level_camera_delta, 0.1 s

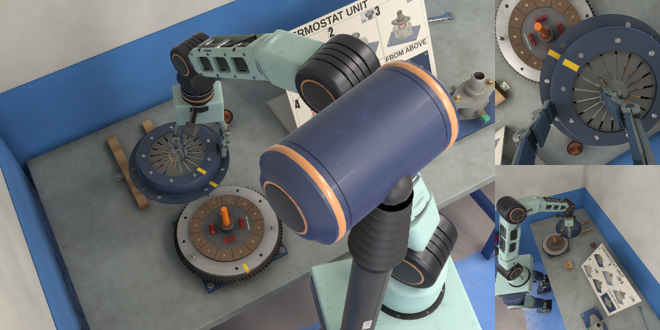R -165 1069 786, -7 100 -2, -99 -7 -14, 75. Base. Camera 1254, -5 82 57, 100 6 0

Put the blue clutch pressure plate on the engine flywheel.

R531477468499513503490 B500500500
